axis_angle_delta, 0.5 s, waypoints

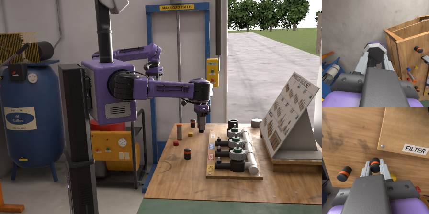R 514 -17 22, 0 0 -100, -17 -98 0, 27. L 390 310 186, 0 0 -100, 50 -87 0, 41. Base. Camera -308 -1578 553, 35 91 -23, 93 -37 -4

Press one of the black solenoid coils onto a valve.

right position: -0.6 -4.4 4.2; rotation: 0.15 -0.01 0.99 0.6; gripper: 0.0
base: 0.0 0.0 0.0
